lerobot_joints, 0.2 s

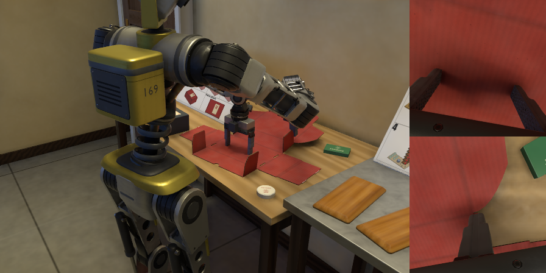R joints 55 18 -59 63 43 -79 40, 582 -147 865, 23 -2 -97, -6 -100 0, 0. L joints 72 9 -107 75 77 -67 68, 431 5 815, 0 0 -100, -7 -100 0, 100. Torso joints 485. Base. Camera -640 -741 1461, 69 59 -42, 65 -76 -1
{"right_j1.pos": 54.7, "right_j2.pos": 18.2, "right_j3.pos": -58.7, "right_j4.pos": 63.4, "right_j5.pos": 43.5, "right_j6.pos": -79.4, "right_j7.pos": 40.4, "right_grip.pos": 0, "left_j1.pos": 71.9, "left_j2.pos": 8.6, "left_j3.pos": -107.2, "left_j4.pos": 74.8, "left_j5.pos": 76.8, "left_j6.pos": -66.8, "left_j7.pos": 67.8, "left_grip.pos": 91, "t1.pos": 485.3, "forward.pos": 0.0, "left.pos": 0.0, "turn_left.pos": 0.0}

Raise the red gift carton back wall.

{"right_j1.pos": 54.2, "right_j2.pos": 20.1, "right_j3.pos": -58.2, "right_j4.pos": 68.7, "right_j5.pos": 44.0, "right_j6.pos": -82.7, "right_j7.pos": 42.3, "right_grip.pos": 0, "left_j1.pos": 71.1, "left_j2.pos": 8.2, "left_j3.pos": -107.5, "left_j4.pos": 73.6, "left_j5.pos": 76.4, "left_j6.pos": -66.1, "left_j7.pos": 67.5, "left_grip.pos": 91, "t1.pos": 484.5, "forward.pos": -0.1, "left.pos": 0.0, "turn_left.pos": 0.0}
